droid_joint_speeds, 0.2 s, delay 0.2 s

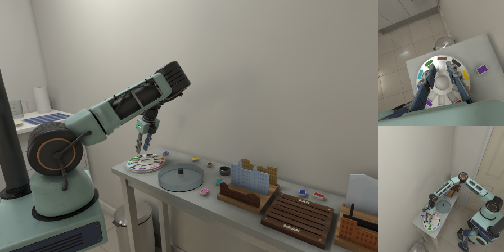R joints -3 68 67 91 127 -45 -30, 383 494 76, -14 41 -90, 95 31 0, 34. Torso joints 366. Base. Camera 59 -591 504, 47 84 -28, 87 -50 -4

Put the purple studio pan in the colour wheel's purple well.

[-0.12, -0.22, -0.28, 0.05, -0.10, 0.30, 0.76, 0.75, 0.000, 0.000, 0.000, 0.00]
